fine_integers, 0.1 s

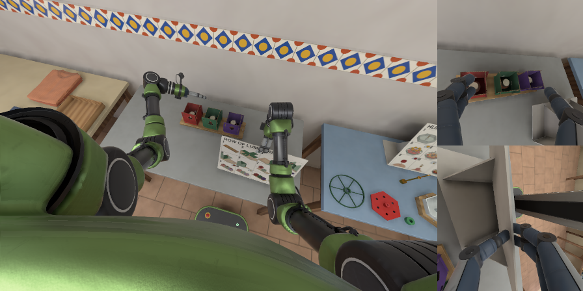R 478 -98 298, -49 1 -87, -87 3 49, 0, tips 0 -8 144, 12 6 146, -12 6 146. L 689 327 324, 54 -38 -75, -22 -93 31, 116, tips 0 67 145, 12 -66 146, -12 -66 147. Base. Camera 95 18 1018, 43 12 -90, 27 -96 0
47806,-9752,29757,19092,-19663,-5112,0,0,-750,14356,1152,622,14599,-1151,577,14617,68948,32696,32390,26326,-1656,8556,11599,0,6706,14533,1151,-6619,14643,-1151,-6586,14650,0,0,0

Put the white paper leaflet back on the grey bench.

49127,-9842,28295,19092,-19668,-5087,0,0,1554,13054,1152,-1575,13300,-1152,-1620,13417,68955,32714,32378,26323,-1654,8555,11624,0,6777,14520,1152,-6663,14625,-1151,-6686,14640,4,-22,-3
